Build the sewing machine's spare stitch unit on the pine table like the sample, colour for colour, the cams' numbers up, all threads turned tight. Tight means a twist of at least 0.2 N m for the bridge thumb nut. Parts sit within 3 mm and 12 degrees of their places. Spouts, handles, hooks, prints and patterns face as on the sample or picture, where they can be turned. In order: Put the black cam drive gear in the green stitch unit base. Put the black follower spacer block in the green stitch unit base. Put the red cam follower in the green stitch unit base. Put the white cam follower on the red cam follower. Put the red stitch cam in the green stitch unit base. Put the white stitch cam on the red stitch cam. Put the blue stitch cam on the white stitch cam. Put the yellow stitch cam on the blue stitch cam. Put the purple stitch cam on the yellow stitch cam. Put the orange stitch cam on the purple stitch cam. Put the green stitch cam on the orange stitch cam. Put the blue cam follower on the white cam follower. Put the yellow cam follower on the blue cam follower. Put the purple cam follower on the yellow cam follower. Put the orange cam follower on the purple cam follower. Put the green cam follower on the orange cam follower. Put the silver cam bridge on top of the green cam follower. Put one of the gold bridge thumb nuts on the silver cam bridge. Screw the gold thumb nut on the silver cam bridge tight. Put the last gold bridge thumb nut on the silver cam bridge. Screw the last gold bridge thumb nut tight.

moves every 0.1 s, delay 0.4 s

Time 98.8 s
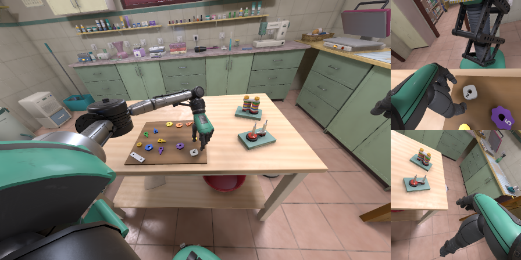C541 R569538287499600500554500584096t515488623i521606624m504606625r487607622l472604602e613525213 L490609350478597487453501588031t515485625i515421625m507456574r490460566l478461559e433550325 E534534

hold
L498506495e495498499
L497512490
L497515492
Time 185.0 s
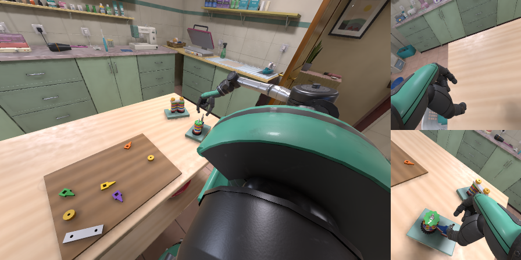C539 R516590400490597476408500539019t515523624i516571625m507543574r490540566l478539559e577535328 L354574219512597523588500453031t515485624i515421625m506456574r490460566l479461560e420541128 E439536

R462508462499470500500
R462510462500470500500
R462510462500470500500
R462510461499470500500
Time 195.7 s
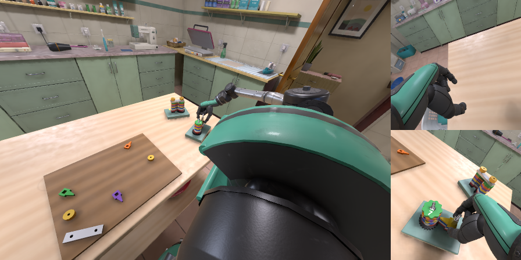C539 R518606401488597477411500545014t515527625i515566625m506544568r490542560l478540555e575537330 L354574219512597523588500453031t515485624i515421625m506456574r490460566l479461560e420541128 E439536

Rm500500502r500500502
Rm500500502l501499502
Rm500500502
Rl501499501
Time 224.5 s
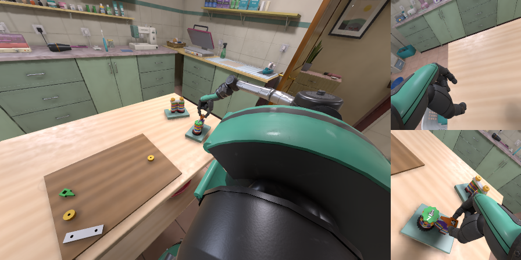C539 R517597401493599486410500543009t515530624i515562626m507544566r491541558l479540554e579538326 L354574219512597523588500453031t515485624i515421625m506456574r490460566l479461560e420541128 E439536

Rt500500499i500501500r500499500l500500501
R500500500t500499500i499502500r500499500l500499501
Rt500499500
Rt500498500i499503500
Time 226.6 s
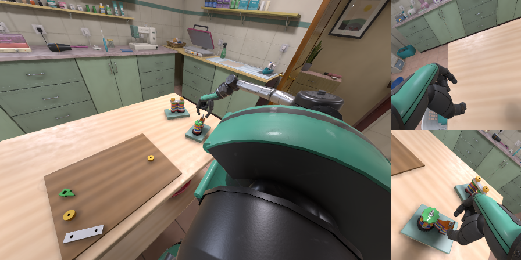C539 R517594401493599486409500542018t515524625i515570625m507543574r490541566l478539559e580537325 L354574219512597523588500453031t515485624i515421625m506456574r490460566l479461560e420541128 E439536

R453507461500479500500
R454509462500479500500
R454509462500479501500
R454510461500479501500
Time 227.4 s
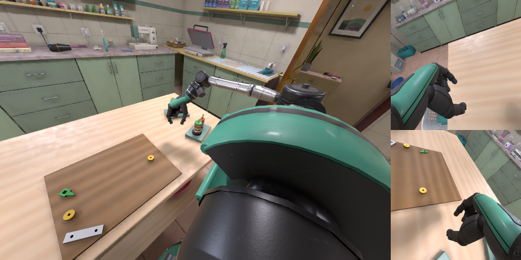C539 R482593371502599486401500488020t515522625i515572625m507543574r490541566l478539559e572536332 L354574219512597523588500453031t515485624i515421625m506456574r490460566l479461560e420541128 E439536

R455509462501479501500
R455509461501479501500
R454510461500480501500e450504513
R454510461500480501500e445503510
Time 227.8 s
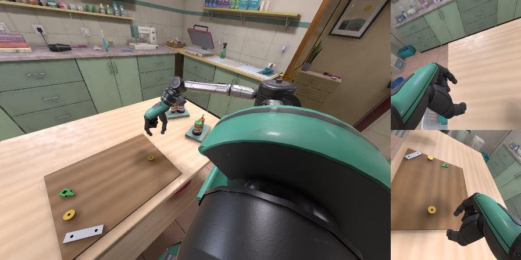C539 R463598353506599488409500459020t515522625i515572625m507543574r490541566l478539559e560538340 L354574219512597523588500453031t515485624i515421625m506456574r490460566l479461560e420541128 E439536

R454509462501480501500e445504505
R455510461501480501500e442507500
R455509461500479501500e440507495
R455510461500479501500e438509489
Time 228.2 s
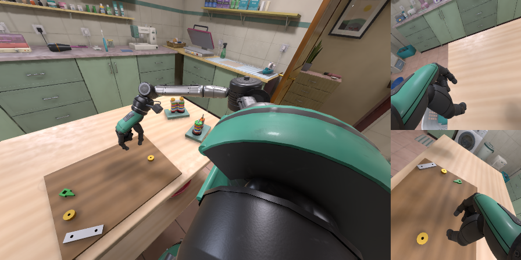C539 R444602336508599491426500433020t515522625i515572625m507543574r490541566l478539559e540540347 L354574219512597523588500453031t515485624i515421625m506456574r490460566l479461560e420541128 E439536

R455510462501480501500e438509482
R456509462501481502500e441508476
R460509464500482502500e444509471
R467507470500485501500e453508471
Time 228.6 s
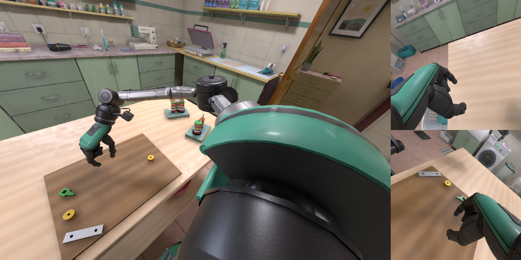C539 R425606319510599494450500413020t515522625i515572625m507543574r490541566l478539559e514542346 L354574219512597523588500453031t515485624i515421625m506456574r490460566l479461560e420540128 E439536

R474505478500488501500
R486503488
R496500496501498501500
hold
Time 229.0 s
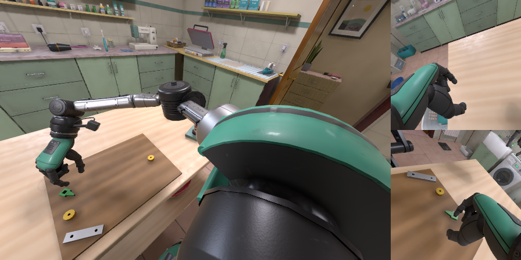C539 R407611304509599496476499403020t515522625i515572625m507543574r490541566l478539559e489546336 L354574219512597523588500453031t515485624i515421625m506456574r490460566l479461560e420541128 E439536

R501499501500500500500
R500500500
hold
hold
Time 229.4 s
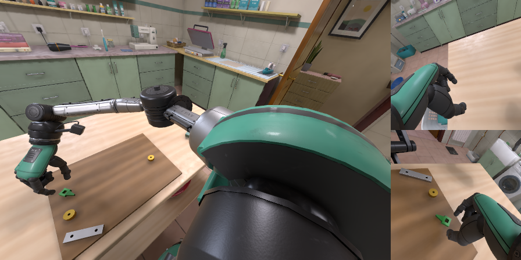C539 R402612299509600498484499401020t515522625i515572625m507543574r490541566l478539559e479548329 L354574219512597523588500453031t515485624i515421625m506456574r490460566l479461560e420541128 E439536

hold
R503506496
R505512492
R504515493
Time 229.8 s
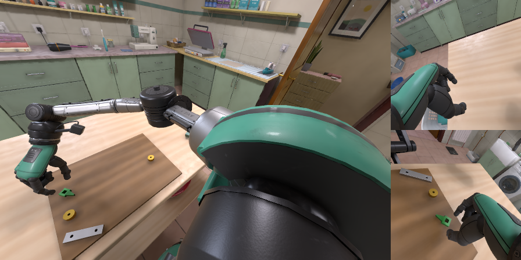C539 R402612299509600498484499401020t515522625i515572625m507543574r490541566l478539559e479548329 L354574219512597523588500453031t515485624i515421625m506456574r490460566l479461560e420541128 E439536

R502514497
R501510499
R501506499
hold
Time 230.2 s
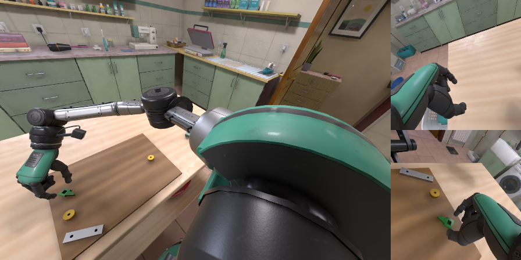C539 R403615297509600498484499401020t515522625i515572625m507543574r490541566l478539559e480549329 L354574219512597523588500453031t515485624i515421625m506456574r490460566l479461560e420541128 E439536

R500501500
Rt500504500i500498500
Rt500506500i500496500
hold
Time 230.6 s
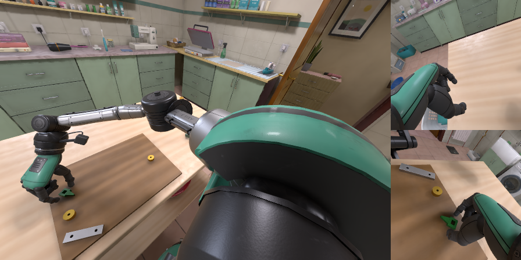C539 R403619296509600498484499401020t515522625i515572625m507543574r490541566l478539559e480551329 L354574219512597523588500453031t515485624i515421625m506456574r490460566l479461560e420541128 E439536

Rt500506500i500496500
Rt500505500i500496500
Rt500505499i500496500
Rt500506499i500496500
Rt500503500i500498500
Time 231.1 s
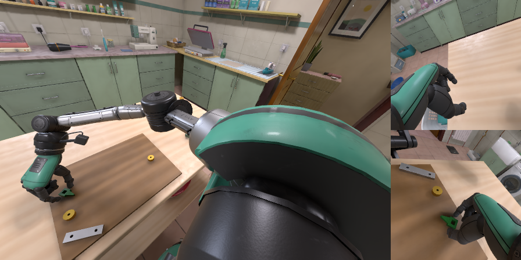C539 R403619296509600498484499401015t515526625i515569625m507543574r490541566l478539559e480552328 L354574219512597523588500453031t515485624i515421625m506456574r490460566l479461560e420541128 E439536

Rt500504499i500496499r500500499
Rt501506498i501494498m500500497r500500497l501501498
hold
Rt501507498i501493498m500500497r500500497l501500497
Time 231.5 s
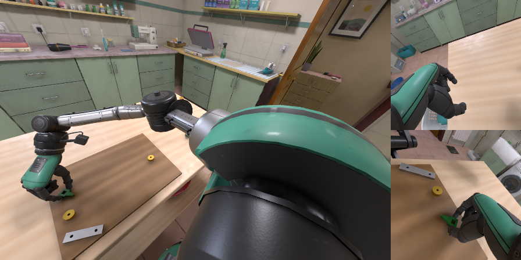C539 R403619296509600498484499401009t515531624i515565625m507543574r490541566l478539559e480552328 L354574219512597523588500453031t515485624i515421625m506456574r490460566l479461560e420541128 E439536

Rm500500497r500500497l500500498
Rm500500497l500500498
Rm500500497r500500497l500500498
R501497500
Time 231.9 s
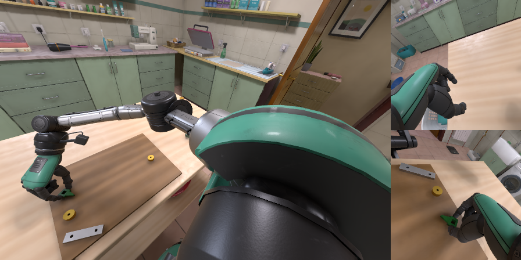C539 R403619296509600498484499401008t515531624i516564625m507543572r490541564l479539558e480552328 L354574219512597523588500453031t515485624i515421625m506456574r490460566l479461560e420541128 E439536

R503486502500501500500m500501498r500501498l500501498
R508475507500503500500e512485513
R522475520500510500500e532483526
R536482532500517500500m500500499r499501499l500501499e553486534
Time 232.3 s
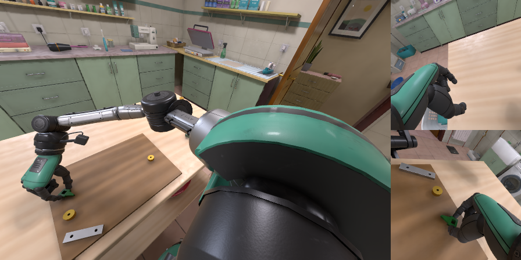C539 R403619296509600498484499401008t515531624i515564625m507543568r490541561l479539555e480552328 L354574219512597523588500453031t515485624i515421625m506456574r490460566l479461560e420541128 E439536

R545486540500521500500e565489533
R548487542499521500500e568489526
R548487542499522500500e568490518
R548488541500522499500e567491510
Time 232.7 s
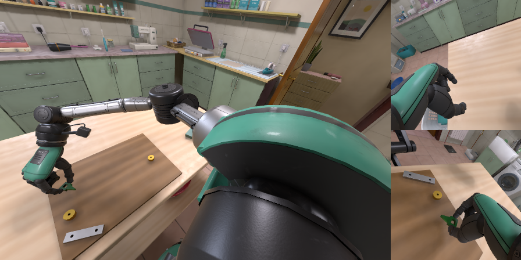C539 R408611300509600498477500403008t515531624i515564625m507544566r491541559l479540553e487547335 L354574219512597523588500453031t515485624i515421625m506456574r490460566l479461560e420541128 E439536

R548487541500522499500e565492503
R548487542500522500500e562492497
R548488542500522500500
R547487542500522500500
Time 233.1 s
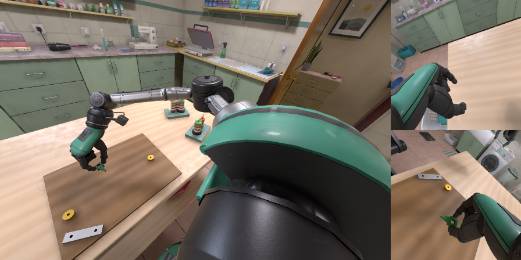C539 R427606318507600495448499415008t515531624i515564625m507544566r490542558l478541553e515542346 L354574219512597523588500453031t515485624i515421625m506456574r490460566l479461560e420541128 E439536

R548488541499521499500
R548488541499521499500
R548488542500522499500
R547487542500522499500
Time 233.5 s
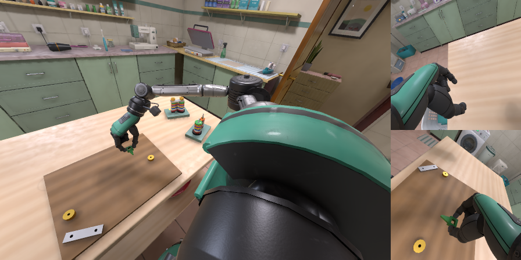C539 R447600336505600493423500436008t515531624i515564625m507544566r490542558l478541553e543539346 L354574219512597523588500453031t515485624i515421625m506456574r490460566l479461560e420541128 E439536

R547487541500521499500
R547487541500521500500e529500478
R548488542500522500500e524502480
R548488542500522499500
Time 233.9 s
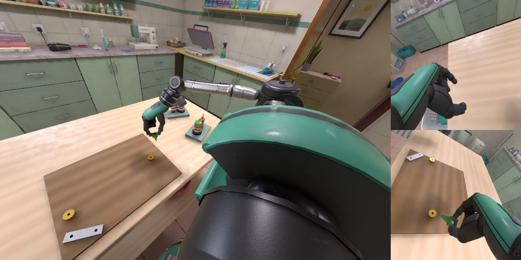C539 R467595355503600491407500464008t515531624i515564625m507544566r490542558l478541553e564537338 L354574219512597523588500453031t515485624i515421625m506456574r490460566l479461560e420541128 E439536

R548491541500522499500
R547493541501522499500
R546496541501521499500
R544500538500520500500
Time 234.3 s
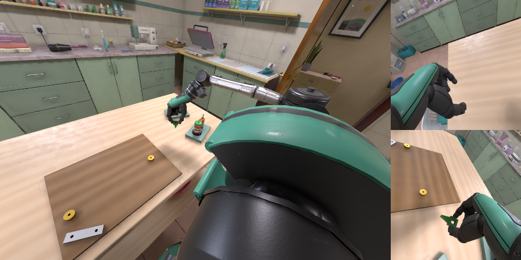C539 R487590373500600491400499496008t515531624i515564625m507544566r490542558l478541553e576538329 L354575219512597523588500453031t515485624i515421625m506456574r490460566l479461560e420541128 E439536

R535506530500516500500
R524510521500511499500
R512508511501506499500
hold
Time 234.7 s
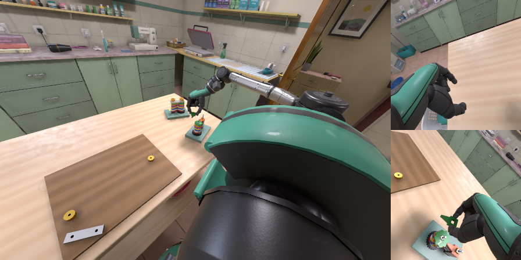C539 R507587391498600491404500528008t515531624i515564625m507544566r490542558l478541553e581537324 L354575219512597523588500453031t515485624i515421625m506456574r490460566l479461560e420541128 E439536

hold
hold
hold
hold
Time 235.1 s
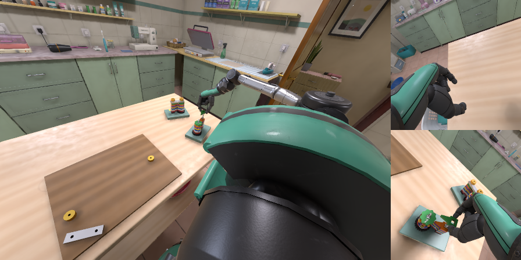C539 R518590401496600492411500545008t515531624i515564625m507544566r490542558l478541553e582537323 L354575219512597523588500453031t515485624i515421625m506456574r490460566l479461560e420541128 E439536

R500502500
R500506500500499500500
R500513500
R500517500
R500515500
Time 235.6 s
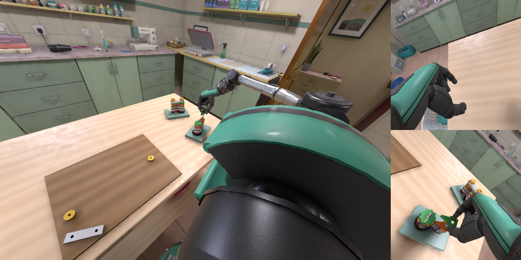C539 R518590401497600492411500545008t515531624i515564625m507544566r490542558l478541553e582537323 L354575219512597523588500453031t515485624i515421625m506456574r490460566l479461560e420541128 E439536

R500511500e499505501
R500509500
R500508500t500505499i500495499
R500506500t500502500i500499500
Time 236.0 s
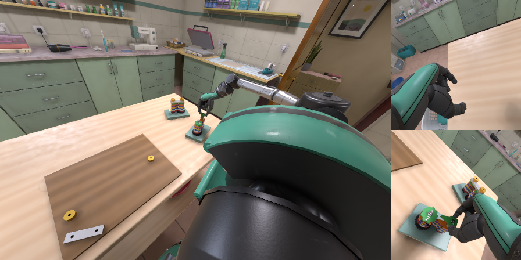C539 R518595401497600492410500544008t515531624i515564625m507544566r490542558l478541553e581537324 L354575219512597523588500453031t515485624i515421625m506456574r490460566l479461560e420541128 E439536

Rt500499500i500501500
Rt500499500i500502500
Rt500498500i500502500
Rt500498500i500503500
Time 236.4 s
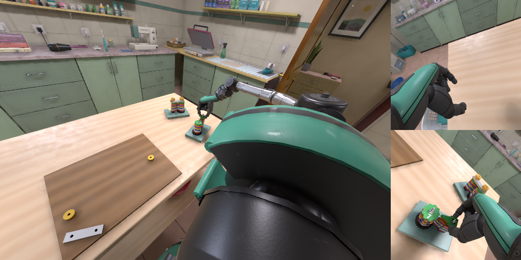C539 R518598402496600492410500544008t515531624i515564625m507544566r490542558l478541553e581538324 L354574219512597523588500453031t515485624i515421625m506456574r490460566l479461560e420541128 E439536

Rt500497500
Rt500496500m500500501r500500501l500500501
Ri500501500m500499504r500500502l500499503
Ri500501500m499500506l500499504
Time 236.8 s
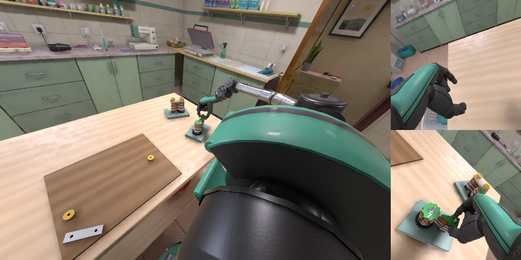C539 R518599401497600492410500544011t515529624i515566625m507544566r490542558l478541553e581538324 L354574219512597523588500453031t515485624i515421625m506456574r490460566l479461560e420541128 E439536

Rt500499500m499500506r500500502l500500503
Ri500501500m500500502r500500502l500500502
Rt500499500m500500502l500500502
Rm500500502r500500502
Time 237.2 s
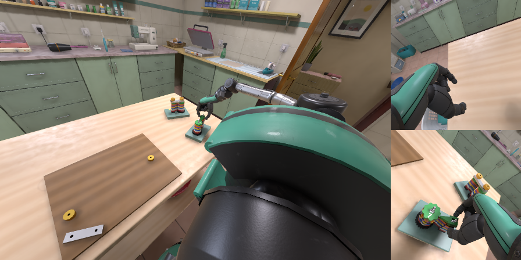C539 R518599401497600492410500544016t515525624i515568625m507544567r490542559l478541554e581538324 L354574219512597523588500453031t515485624i515421625m506456574r490460566l479461560e420541128 E439536

Rr500500502l501500501
R500499500500500499500r500500502
R499498499501499494500l501499501
R497498498502498489500r500499501
R496497498502498487500r500499501
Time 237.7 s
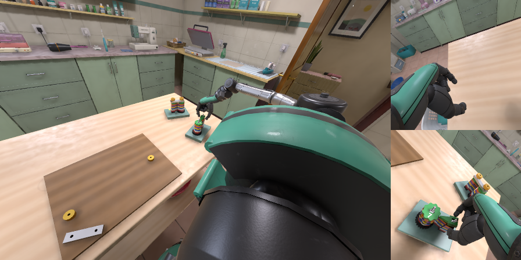C539 R518599401497600492410500544018t515524624i515570625m506543573r490542563l478540558e581538324 L354574219512597523588500453031t515485624i515421625m506456574r490460566l479461560e420541128 E439536

R496497499502498487500
R498498500501498491500r500499501
R499499500
hold
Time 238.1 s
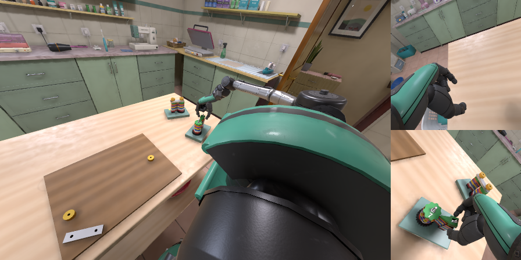C539 R517599401507600494410509543018t515524624i515570625m506543574r490541565l479539559e580537325 L354574219512597523588500453031t515485624i515421625m506456574r490460566l479461560e420541128 E439536

Rt501503500i500499500
Rt501505500i500497500
Rt500505500
Rt500504500i500496500
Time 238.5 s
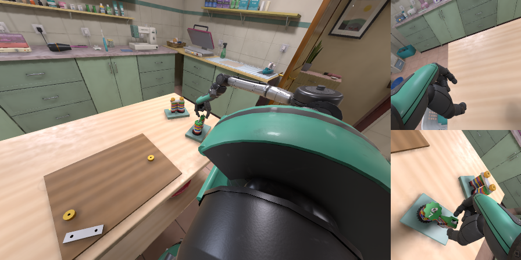C539 R517598401518598495411518541018t515524624i515570625m506543574r490540566l479539559e578535327 L354574219512597523588500453031t515485624i515421625m506456574r490460566l479461560e420541128 E439536

Rt500504500i500496500
Rt500504500
Rt500499500i500496500
Rt500501500i499500500
Rt500506498i500496499m500500499r500500499
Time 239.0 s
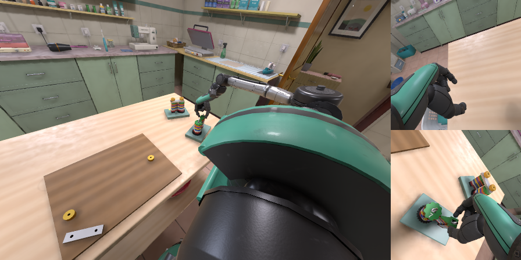C539 R517598401518598496411518541011t515529624i515567625m506543574r490540566l479539559e578535327 L354574219512597523588500453031t515485624i515421625m506456574r490460566l479461560e420541128 E439536

Rt501509497i501494498m500500497r500500497l500500497
Rt500508498l501500497
Ri501494498m500500497r500500497
Rm500500497r500500497l501501498
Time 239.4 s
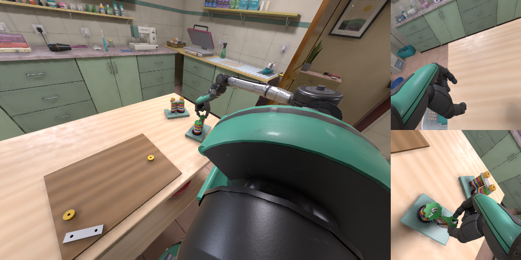C539 R517598401518598496411518541010t515529625i515565625m506543574r490540566l479539559e578535327 L354574219512597523588500453031t515485624i515421625m506456574r490460566l479461560e420541128 E439536

Rm500500497l500500498
Rt501508498m500500497r500500497l500500498
Rm500500497r500501497l500500498
R501498501498501504500
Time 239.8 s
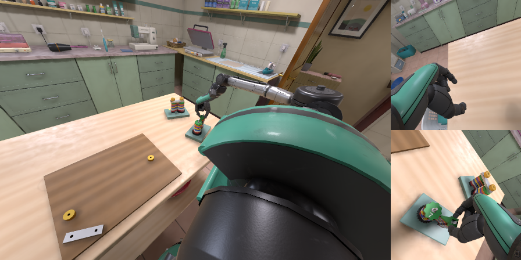C539 R517598401518598496411518541008t515531624i516564625m506544571r490540563l479539556e578535327 L354574219512597523588500453031t515485624i515421625m506456574r490460566l479461560e420541128 E439536

R502497502495501508500m500501498l500501499
R503498502492501512500
R503499502491501514500t501507498r500501499l500501499
R503499502491502514500
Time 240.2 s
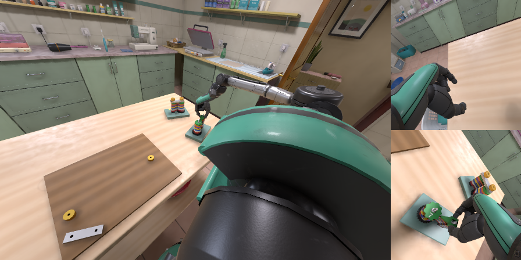C539 R517598401518598496411518541008t515531624i516564625m506544567r490540559l479540554e578535327 L354574219512597523588500453031t515485624i515421625m506456574r490460566l479461560e420541128 E439536

R502499502492502513500
hold
R501500500499500503500
hold
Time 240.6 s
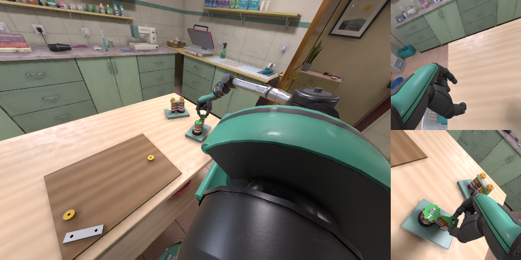C539 R517597401502599485409508541008t515531624i516564625m506545565r490541558l478541553e578537327 L354574219512597523588500453031t515485624i515421625m506456574r490460566l479461560e420541128 E439536

hold
R500499500
R501499500502501500500
R501500499503502501500
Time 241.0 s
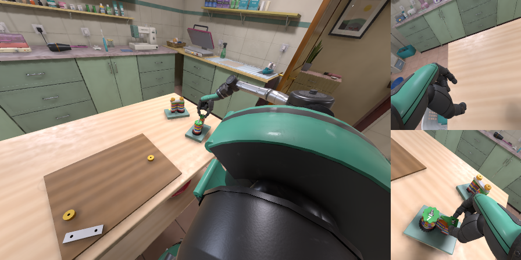C539 R517597401490597478409500542008t515531624i516564625m506545565r490542557l478541552e577538328 L354574219512597523588500453031t515485624i515421625m506456574r490460566l479461560e420541128 E439536

R501501499
R500503499
R500504500
R500505500
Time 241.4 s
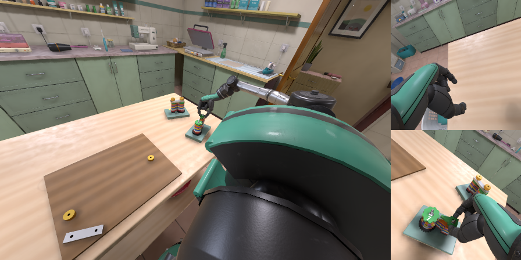C539 R518597401489597480410499543008t515531624i516564625m506545565r490542557l478541552e578538327 L354574219512597523588500453031t515485624i515421625m506456574r490460566l479461560e420541128 E439536

R500500500
hold
hold
hold
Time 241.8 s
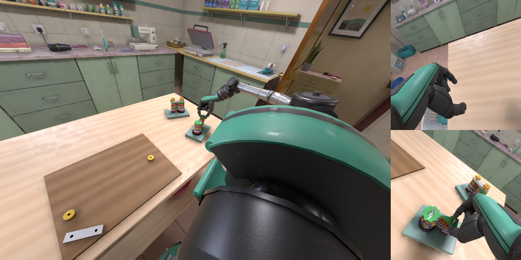C539 R518598401488597481410498544008t516531624i516564625m506545565r490542557l478541552e579539327 L354574219512597523588500453031t515485624i515421625m506456574r490460566l479461560e420541128 E439536

hold
hold
R500500500500502500500
R500500500500503500500
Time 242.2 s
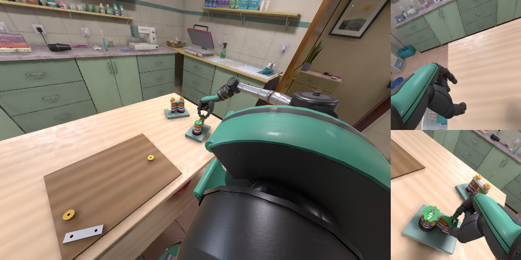C539 R518598401488597481410498544008t516531624i516564625m506545565r490542557l478541552e579539326 L354574219512597523588500453031t515485624i515421625m506456574r490460566l479461560e420541128 E439536

R500501500500500500500
R500502500500497500500
R500503500500499500500
R500503500500502500500
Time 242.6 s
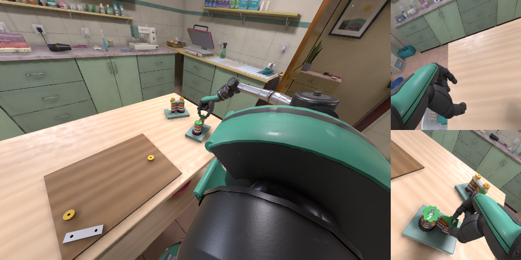C539 R518598401488597481411498545008t516531624i516564625m506545565r490542557l478541552e579539326 L354574219512597523588500453031t515485624i515421625m506456574r490460566l479461560e420541128 E439536

R500502500
R500501500500500500500
hold
hold
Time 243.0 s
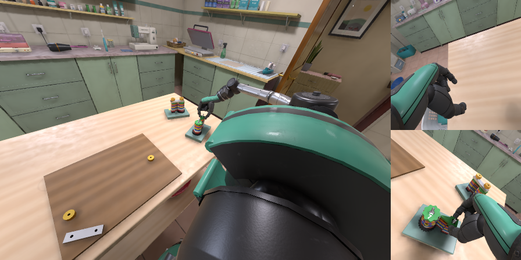C539 R518599401488597481411498545008t516531624i516564625m506545565r490542557l478541552e579539326 L354574219512597523588500453031t515485624i515421625m506456574r490460566l479461560e420541128 E439536

hold
Rt500504499i500497499
Rt500499500i500499500
Ri500501500
